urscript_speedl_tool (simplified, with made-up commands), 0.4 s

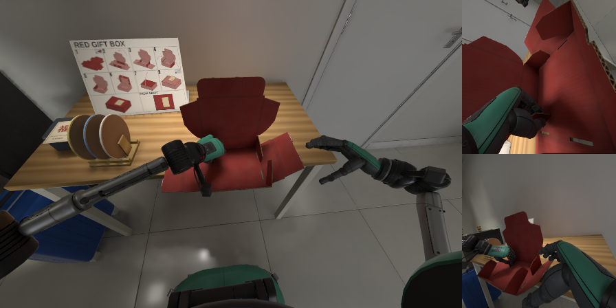R 253 363 272, -87 50 0, -22 -38 90, 93, tips 15 -7 124, 21 101 126, 4 100 125, -13 100 122, -28 100 105. L -60 461 359, -19 89 42, -81 10 -57, 0, tips 15 -40 124, 20 -51 124, 5 -52 124, -13 -53 122, -27 -54 109. Base. Camera 1246, 2 77 63, 100 -2 0

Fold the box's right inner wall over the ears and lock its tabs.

right: speedl(in_tool([-0.031, -0.023, 0.008, -0.42, 0.35, 0.41]), a=5)
right: rq_move(9)
right: set_thumb([0.000, 0.000, 0.000])
right: set_index([0.000, 0.000, 0.000])
right: set_middle([0.000, 0.000, 0.000])
right: set_ring([0.000, 0.000, 0.000])
right: set_little([0.000, 0.000, 0.000])
left: speedl(in_tool([0.000, 0.000, 0.000, 0.00, 0.00, 0.00]), a=5)
left: rq_move(255)
left: set_thumb([0.000, 0.000, 0.000])
left: set_index([0.000, 0.000, 0.000])
left: set_middle([0.000, 0.000, 0.000])
left: set_ring([0.000, 0.000, 0.000])
left: set_little([0.000, 0.000, 0.000])
set_base([0.000, 0.000, 0.000])
